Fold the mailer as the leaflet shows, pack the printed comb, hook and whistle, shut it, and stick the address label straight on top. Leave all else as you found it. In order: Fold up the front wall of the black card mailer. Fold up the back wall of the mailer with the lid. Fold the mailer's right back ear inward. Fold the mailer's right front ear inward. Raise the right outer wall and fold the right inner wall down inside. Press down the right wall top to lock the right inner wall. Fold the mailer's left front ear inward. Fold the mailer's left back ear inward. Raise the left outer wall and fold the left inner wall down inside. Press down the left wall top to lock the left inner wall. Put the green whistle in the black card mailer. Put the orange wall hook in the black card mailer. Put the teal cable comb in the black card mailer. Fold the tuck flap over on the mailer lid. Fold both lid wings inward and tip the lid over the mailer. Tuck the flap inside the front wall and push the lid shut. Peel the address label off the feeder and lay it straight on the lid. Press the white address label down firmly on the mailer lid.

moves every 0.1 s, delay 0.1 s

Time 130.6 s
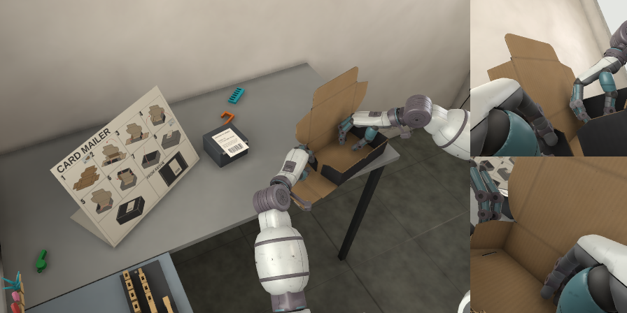C548 R604761495469595499417474549025t521535654i530580654m506580654e743746438 L564756467543573553473566430014t521460654i530425655m506424655e543774317

Rt498483501m499501501 L510497508499513525500
L511497509498513525500
L512498511495512525500
L513498513491511525500
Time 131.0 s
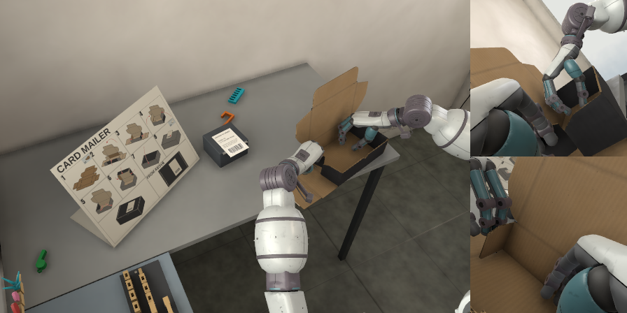C548 R604762494469595499417474549025t521535654i530580654m506581655e743746438 L568755469522586545439548437014t521460654i530425655m506425655e535764327

Rt499484501 L514497516488509524500m500499500
L516497520487507523500
L519498527489504522500t500500499
Rt499485501 L520499530492503519500
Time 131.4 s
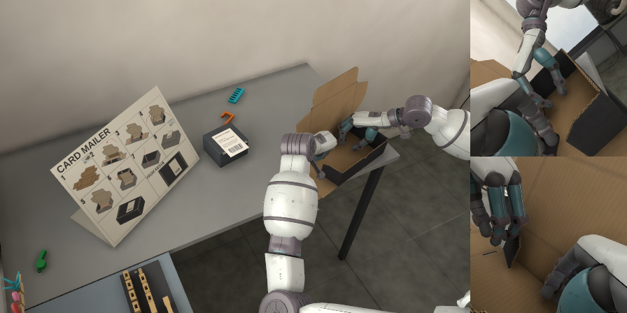C548 R604762495469595499417474549025t521535653i530580654m506581655e743747438 L574754476493595530421514440014t521459654i530425655m506425654e532750347

Rt499485502 L514500521496502511500
Lm500499500
Rt498486502 L499502501500500500500
L498498499t500502500i500498500m500497500
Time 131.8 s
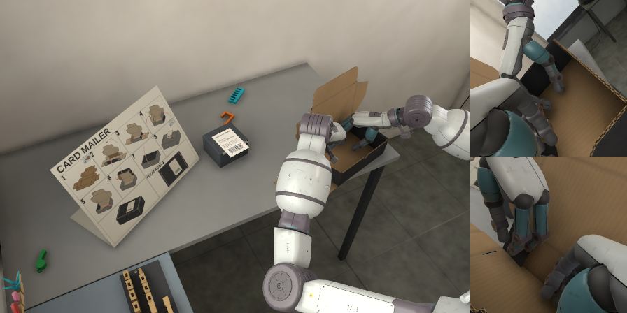C548 R604762495469595499417474549025t522535653i530580654m505581655e743747438 L577754481484595527420503441015t521459653i530425655m506424654e535746355

Rt498486502 L494484493498503497500m500497500
Rt498487502 L488468484497506494500i500498500m500497500
L485461476499510497500t500504500i500495500m500494500
L484466470502513501500t500508500i500492500m500492500
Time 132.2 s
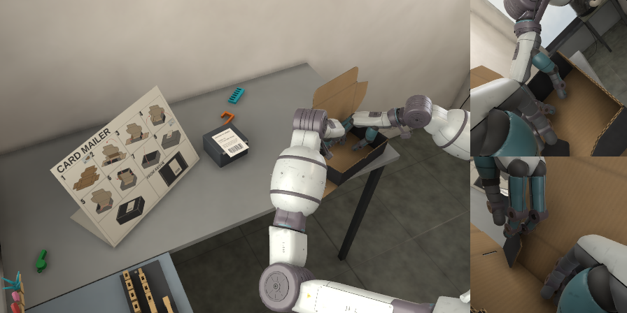C548 R604762495469595498417474549025t522535653i530580654m506581655e743747438 L573743475490596526415506448021t521462653i530422655m506420654e530742353

Rt498488502m501500500 L482480464504517507500t500510500i500490500m500491500
L480495458506520512500t500511500i500490500m500491500
L478504455506521515500t501511500i500490500m500491500
L477507455506521515500
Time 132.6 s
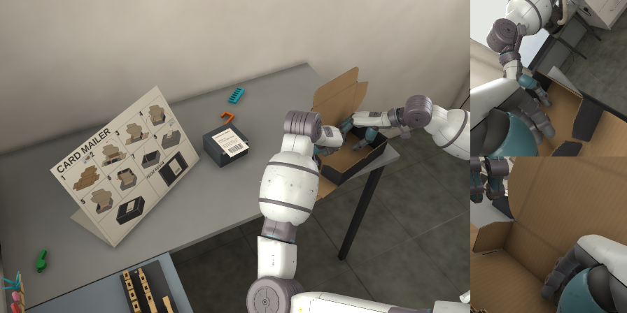C548 R604762495469595498417474549025t522535653i530580654m506581655e743747438 L565738458484591538404495472045t521475653i530409655m506408654e521739340

Rt498489502m499500500 L477509455506522515500
L480515457506521516500
L487527464505518517500
Rt498489503 L495537473504515516500
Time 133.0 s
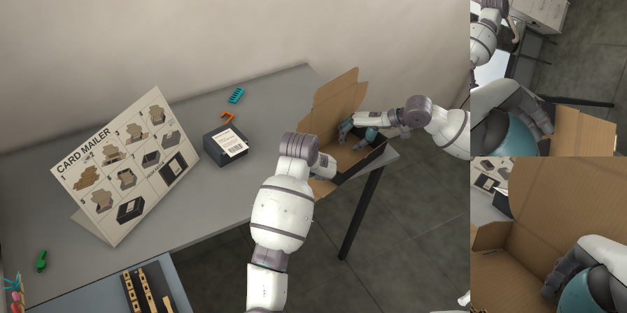C548 R604762494469595498417474549024t521536653i530580654m506580655e743747438 L556744441477581553404473499053t522479653i530406655m506405654e514736320

L500528486502509509500
L500511496500503503500
Rt498489502
L499502502
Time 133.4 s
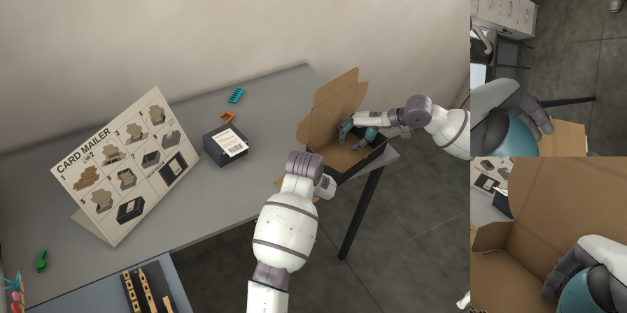C548 R604762494469595498417474549024t521536654i530580654m505580654e743746438 L556750437474578557407465506053t522479653i530406655m506405654e514737314

hold
Rt498488501
L499502502
hold
Rm501500500 L499502502
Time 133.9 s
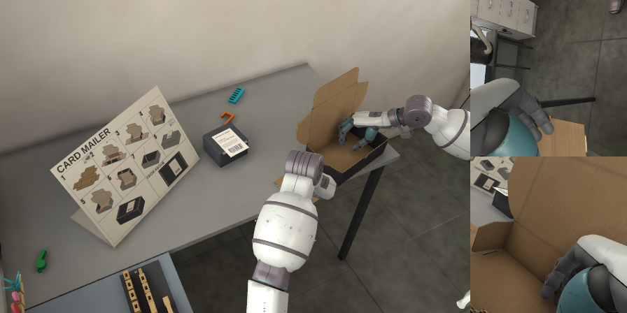C548 R604762494469595498417474549024t521536653i530580654m505580654e743746438 L556750437474578557406465506053t522479653i530406655m506405654e514737314

hold
hold
L501506483502506508500
Rm499500500 L503512466504512517500
Rt497489501 L504519464505513521500
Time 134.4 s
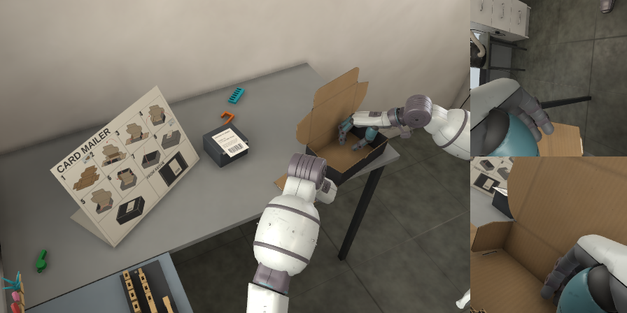C548 R604762495469595498417474549024t522536653i530580654m506580654e743746438 L556753430470573562412454512053t522479653i530406655m506405654e512735307

L503526476506512520500
L499534493505509516500
L494536507503506512500
L485526522502503506500
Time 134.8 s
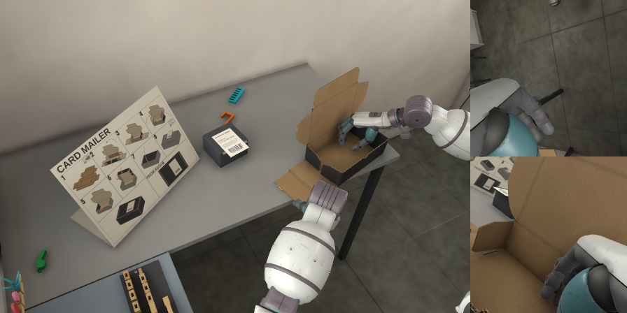C548 R604762494469595498417474549024t521536653i530580654m506580654e743747438 L555765426463559572428433518053t522479653i530406655m506405654e511735298

L478511530
Rt499489502 L483496521500501499500
L493487508501502498500
L498483501505504495500
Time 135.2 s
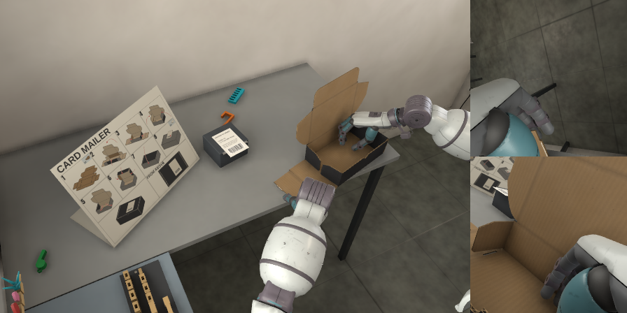C548 R604762494469595498417474549024t522536653i530580654m506580654e743746438 L550764434465558573429432519053t522479653i530406655m506405654e512736302

Rm500501500 L497484500507507491500
L495482501509510486500
L496479504510512481500
L498478507509511477500m500501500
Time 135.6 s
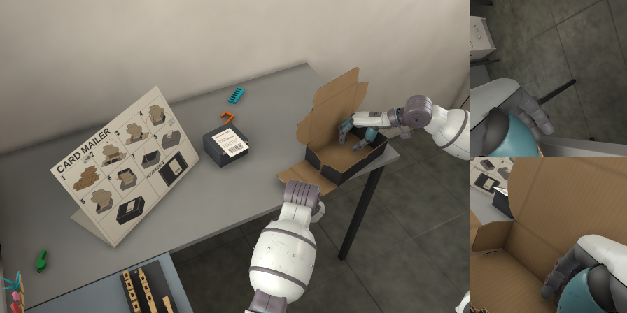C548 R604762494469595498417474549024t522536653i530580654m506580654e743747438 L550756434486554583419445522053t522479653i530406655m506405654e510731293

L501480511506509475500
Rm501501500 L504482515502507474500
L507482518498505474500
L509484519494501474500
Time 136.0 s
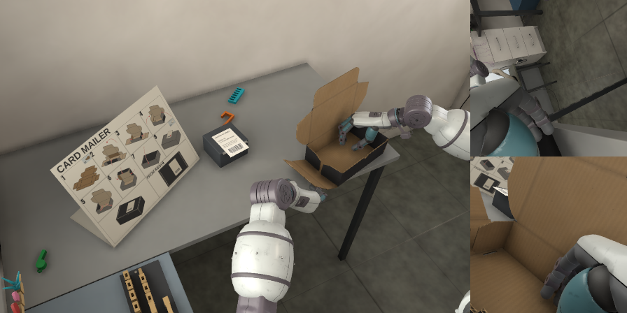C548 R604762494469595498417474549024t522536653i530580654m506580654e743747438 L553747439514551585407477530054t522479653i530406655m506405655e512737297

Rt498490502 L511488519491498475500
L511491518488495477500
Rm499501501 L512494516486493478500
L512495513485491479500
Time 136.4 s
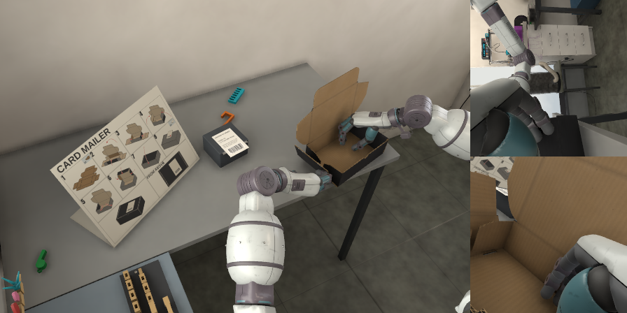C548 R604762494469595498417474549024t522536653i530580654m506581654e743746438 L558743445528558576404514525053t522479653i530406655m506406654e516743307

L512496511485490480500e503504508
L511497511485489481500m499500500e502502505
L511497511484489482500e502502504
Rm500500499 L511498510484488482500e501502502
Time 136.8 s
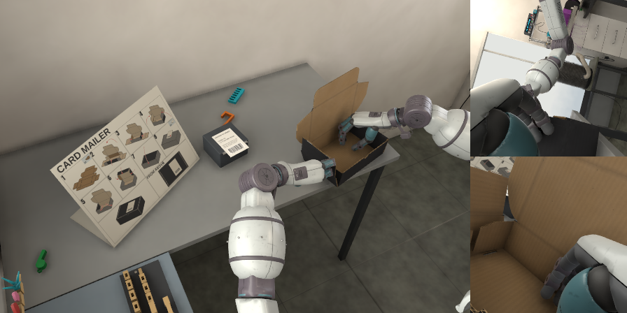C548 R604762494469595498417474549024t521536653i530580654m506581655e743746438 L564741449535567566410544503053t522479653i530406655m505406654e517744311

L511498510484488482500e500501500
L511499512484489482500
L510499517484489482500
L509502528484491482500m500499500
